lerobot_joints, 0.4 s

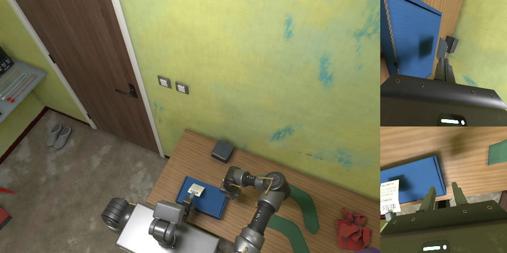R joints 93 13 -125 105 -57 -5 -2, 458 -132 195, 0 -1 -100, 1 -100 1, 40. L joints -9 4 -65 115 75 -29 -112, 387 68 173, 88 1 -48, 48 1 88, 0. Torso joints 886. Base. Camera -61 -196 1793, 46 25 -85, 41 -91 -5
{"right_j1.pos": 92.7, "right_j2.pos": 13.5, "right_j3.pos": -124.7, "right_j4.pos": 104.8, "right_j5.pos": -56.6, "right_j6.pos": -5.5, "right_j7.pos": -2.0, "right_grip.pos": 36, "left_j1.pos": -8.7, "left_j2.pos": 3.7, "left_j3.pos": -64.5, "left_j4.pos": 114.9, "left_j5.pos": 74.8, "left_j6.pos": -29.1, "left_j7.pos": -111.5, "left_grip.pos": 0, "t1.pos": 885.9, "forward.pos": 0.0, "left.pos": 0.0, "turn_left.pos": 0.0}

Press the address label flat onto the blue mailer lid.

{"right_j1.pos": 90.2, "right_j2.pos": 8.7, "right_j3.pos": -124.4, "right_j4.pos": 97.1, "right_j5.pos": -56.1, "right_j6.pos": -3.8, "right_j7.pos": -3.7, "right_grip.pos": 37, "left_j1.pos": -10.2, "left_j2.pos": -4.0, "left_j3.pos": -60.7, "left_j4.pos": 107.9, "left_j5.pos": 69.9, "left_j6.pos": -26.6, "left_j7.pos": -111.8, "left_grip.pos": 0, "t1.pos": 886.4, "forward.pos": 0.0, "left.pos": 0.0, "turn_left.pos": 0.0}
